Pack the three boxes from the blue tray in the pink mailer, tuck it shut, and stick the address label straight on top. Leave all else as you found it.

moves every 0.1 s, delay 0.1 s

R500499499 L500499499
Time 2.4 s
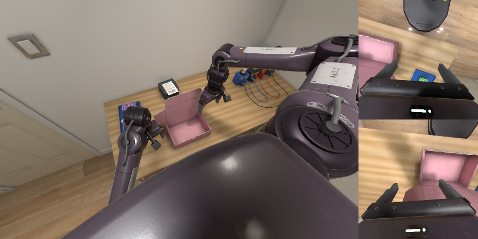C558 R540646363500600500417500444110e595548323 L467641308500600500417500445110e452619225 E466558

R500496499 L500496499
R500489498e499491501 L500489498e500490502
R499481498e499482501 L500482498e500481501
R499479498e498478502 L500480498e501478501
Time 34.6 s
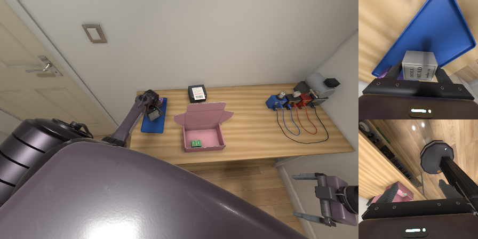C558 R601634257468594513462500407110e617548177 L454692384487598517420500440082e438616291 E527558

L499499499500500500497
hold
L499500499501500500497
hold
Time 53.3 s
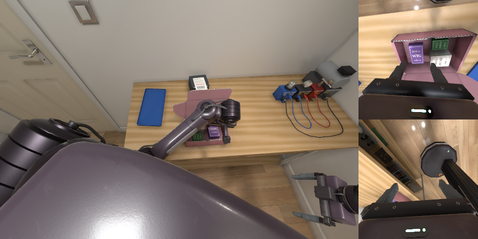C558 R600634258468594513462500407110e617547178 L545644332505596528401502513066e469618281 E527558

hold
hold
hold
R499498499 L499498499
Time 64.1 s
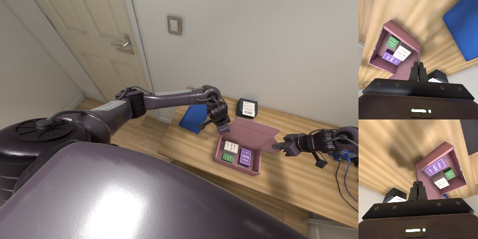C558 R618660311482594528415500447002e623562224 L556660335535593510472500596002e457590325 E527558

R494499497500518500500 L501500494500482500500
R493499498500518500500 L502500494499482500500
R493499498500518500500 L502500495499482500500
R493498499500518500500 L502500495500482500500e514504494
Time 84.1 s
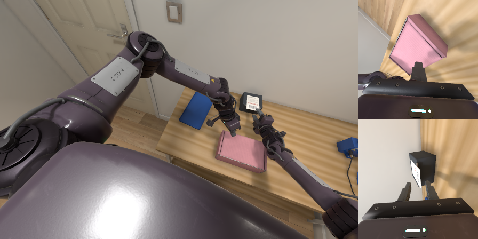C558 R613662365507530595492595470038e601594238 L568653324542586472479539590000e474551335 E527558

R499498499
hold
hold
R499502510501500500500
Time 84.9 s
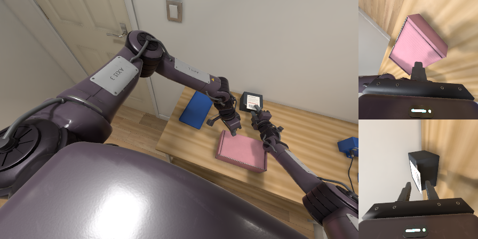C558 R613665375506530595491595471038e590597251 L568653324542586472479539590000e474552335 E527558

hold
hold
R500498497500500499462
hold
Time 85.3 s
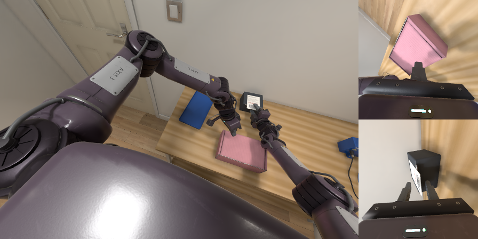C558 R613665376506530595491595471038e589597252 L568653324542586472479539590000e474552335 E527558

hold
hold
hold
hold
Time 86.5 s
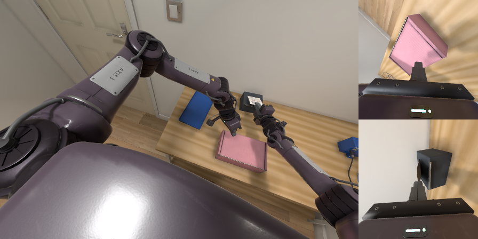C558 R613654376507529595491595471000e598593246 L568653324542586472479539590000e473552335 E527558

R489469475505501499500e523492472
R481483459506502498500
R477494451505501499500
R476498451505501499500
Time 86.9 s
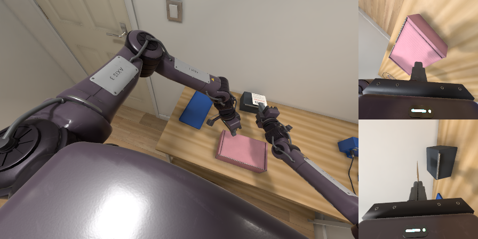C558 R607643363510522597492597478000e609589232 L568653324542586472479539590000e473552335 E527558

R476502451504501499500
R475505451503501499500
R476506451e502499475
R476507451502500499500e501499477
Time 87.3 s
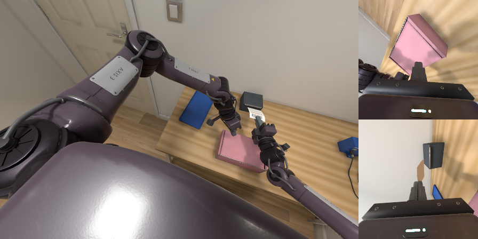C558 R597644341512518598492598483000e612590216 L568653324542586472479539590000e474552335 E527558

R476507451502500499500e499501478
R475508451
R475509451501501499500
R475509453
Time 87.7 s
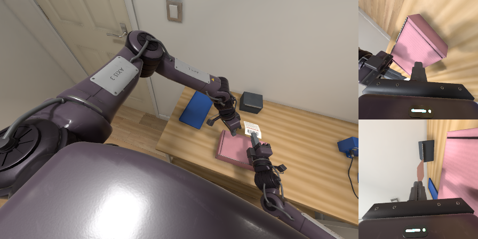C558 R587647320512516598493599484000e612589205 L568653324542586472479539590000e474552335 E527558

R478509459
R483508468500500500500
R490504482
hold
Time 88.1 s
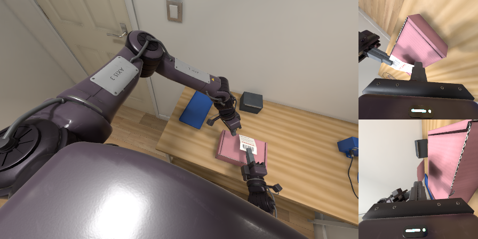C558 R579651304513516598494599484000e610590197 L568653325542586472479539590000e474552336 E527558

hold
hold
R498510499 L512501496
R498520498 L527504492501499500500
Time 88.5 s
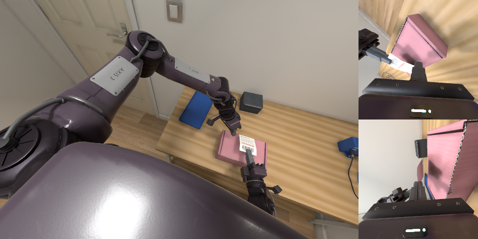C558 R579651303513516598494599485000e610590197 L568653325542586472479539590000e474552335 E527558

R498523496e492512508 L537506489501498501500
R498519495 L539508488
R498511496 L530514490
L517520494
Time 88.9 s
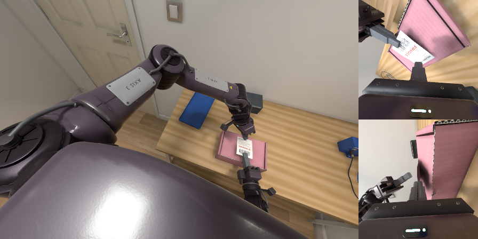C558 R578661302513516598493599485000e606595199 L584657320542587473478539589000e487557329 E527558

L506520498
L500516500
L498509500
hold
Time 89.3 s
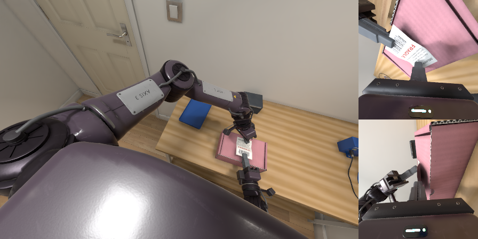C558 R578661302513516598494599484000e606596199 L588665319542587473478539589000e494564323 E527558

hold
hold
R499499499500500500514
hold
hold
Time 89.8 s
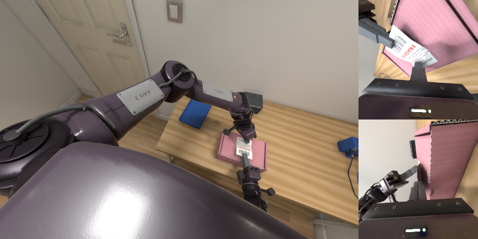C558 R578661302513516598494599484000e606596200 L588665319542587473478539589000e494564323 E527558

hold
hold
hold
hold
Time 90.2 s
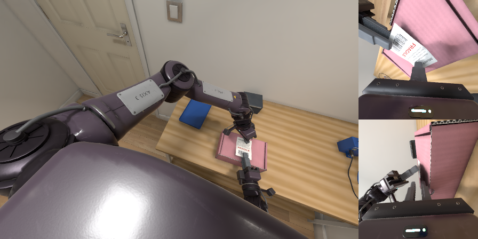C558 R578661302513516598494599484014e606596200 L588665319542587473478539589000e494564323 E527558

hold
R499499498
R498498490
R497496481
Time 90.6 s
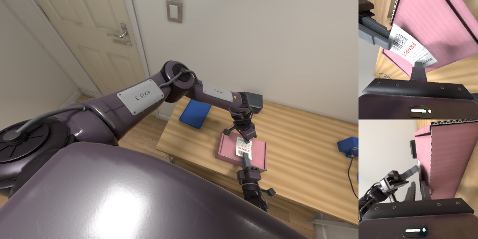C558 R578661301513516598494599484014e606596199 L588665319542587473478539589000e494564323 E527558

R499494478
R504491479 L498500499
R517486480 L497494495
R529480482 L495487490e495487506
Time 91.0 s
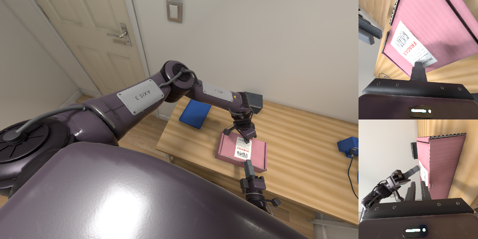C558 R580658292513517598493598484014e608592194 L588664319542587473478538590000e494564323 E527558

R534476483 L492489482
R533475483 L489498476
R529478485 L492508482
R523483488500500500540 L495513493
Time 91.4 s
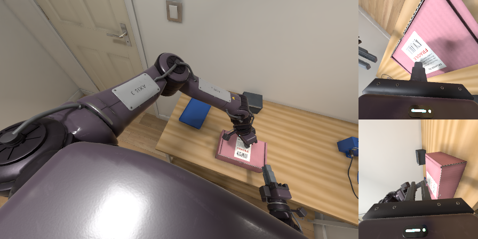C558 R595648284513517598493599484014e614577187 L585662311542587473478538590000e491561326 E527558

R512491494500500500540 L498509498
R503497499500500500540
R500499500500500500540
R500500500500500499540
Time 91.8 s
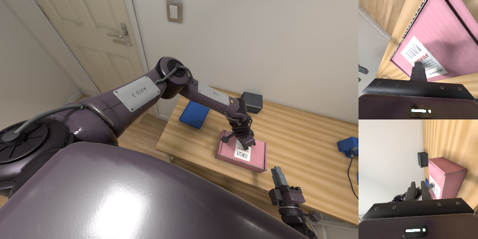C558 R600645282513517598493598484018e616570185 L584665310542587473478538590000e491563326 E527558

R499500500500500499540
R499499499500500500540
R499499499
hold
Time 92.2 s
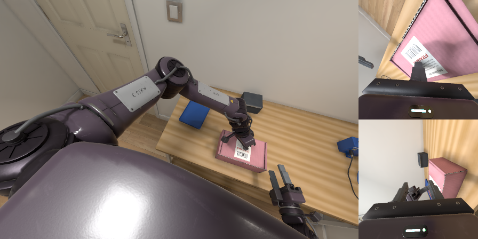C558 R600645282513517598494598484067e616570185 L584665310542587473478538590000e491563326 E527558

hold
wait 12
L498500499
L497493495
L495487489
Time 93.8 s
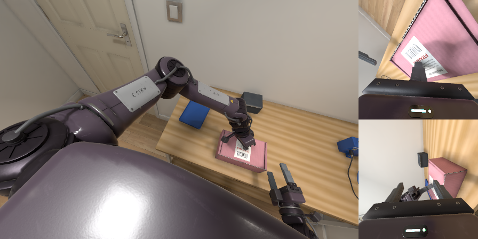C558 R600645282513517598494598484080e616570185 L584665310542587473478538590000e491563326 E527558

L492490481
L490498476
L492508483e500504499
L496513493e505506496
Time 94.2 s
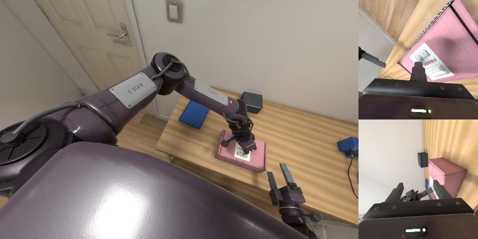C558 R600645282513517598494598484080e616570185 L581662303542587473478538590000e488562328 E527558

L499509498
hold
hold
hold
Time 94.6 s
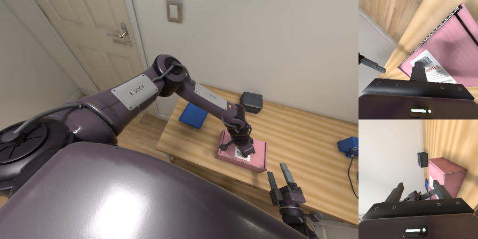C558 R600644282513517598494598484080e616570185 L581665301542587473478538590000e489562327 E527558

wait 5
L498485499
L495468500500500500540
L484462504500499500540
L469466506500500500540e472474517
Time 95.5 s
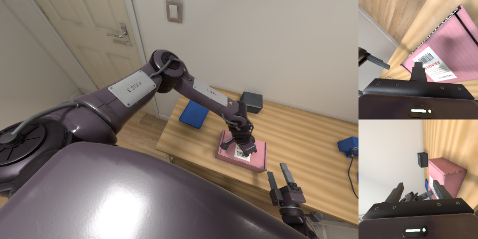C558 R600644282513517598493598484080e616570184 L580658301542587473477538590000e486559329 E527558

L459472508500500500540e464476517
L455477509500500500540e460480515
L454480509499501500540e457483512
L455481508499501500540e456484509
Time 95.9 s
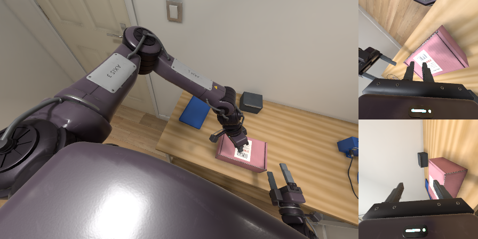C558 R600645282513517598494598484080e616570184 L565646305542587474477538589028e471548337 E527558

L461483507500500500538e462485505
L469486506
L482493503
L493498500
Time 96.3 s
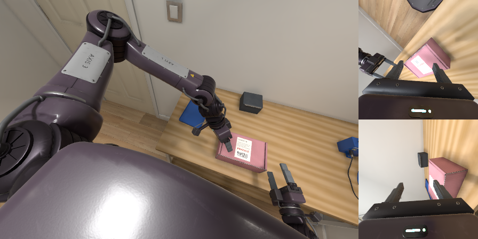C558 R600645282513517598494598484080e616570185 L547638308543587474477538589080e452542339 E527558

hold
hold
hold
hold
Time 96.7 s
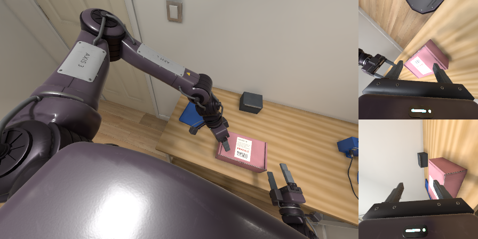C558 R600645282513517598494598484080e616570185 L547638308542587474477538589080e452542339 E527558

hold
hold
hold
hold
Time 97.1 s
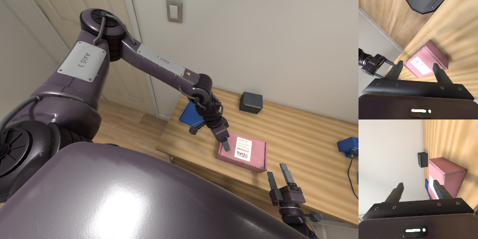C558 R600645282513517598494598484080e616570185 L547638308542587474477538589080e452542339 E527558

hold
hold
hold
hold
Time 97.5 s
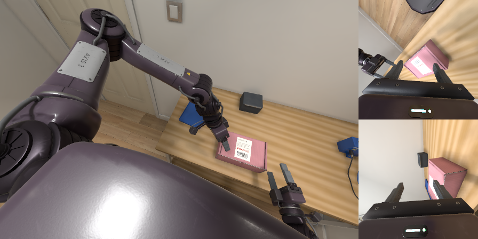C558 R600645282513517598494598484080e616570185 L547638308542587474477538589080e452542339 E527558

done
